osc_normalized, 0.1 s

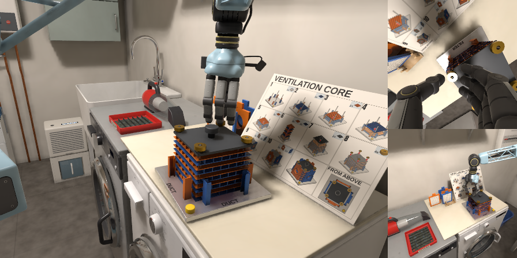R 662 -138 191, 0 0 -100, -89 -45 0, 34, tips 0 -29 176, 30 27 178, 0 28 178, -30 27 178. Base. Camera 92 -519 402, 71 60 -36, 65 -76 3

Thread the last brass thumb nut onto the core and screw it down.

[0.000, 0.000, 0.000, 0.000, 0.000, 0.037, 0.55, 0.000, 0.000, 0.000, 0.000, 0.000, 0.000, 0.000, 0.000, 0.000, 0.000, 0.000, 0.000, 0.000, 0.000, 0.000]
